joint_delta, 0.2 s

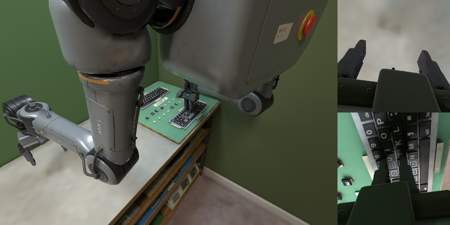R joints -10 -1 2 100 19 -90 55, 366 -286 36, 0 0 -100, -97 -23 0, 21. L joints 5 2 22 94 1 -100 -23, 433 408 103, 0 0 -100, 0 -100 0, 94. Torso joints 595. Base. Camera -187 342 606, 62 -53 -58, -65 -76 0

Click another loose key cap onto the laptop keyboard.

R502496504485498513498501 L501501500502500497500500 T499 B500500500
